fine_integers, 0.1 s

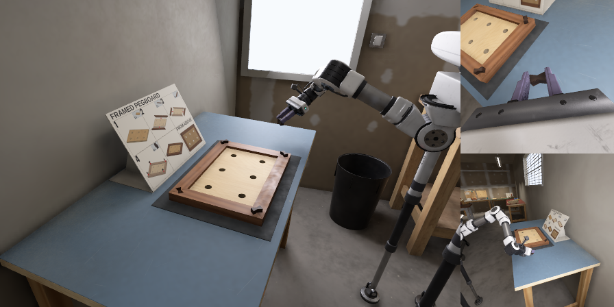R 699 -368 907, 71 37 -59, 46 -89 1, 31. Base. Camera 803 936 1407, 9 -88 -48, -99 -12 3
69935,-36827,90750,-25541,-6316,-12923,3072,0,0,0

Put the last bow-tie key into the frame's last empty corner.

72830,-32402,90650,-25485,-6421,-12895,2081,16,5,0
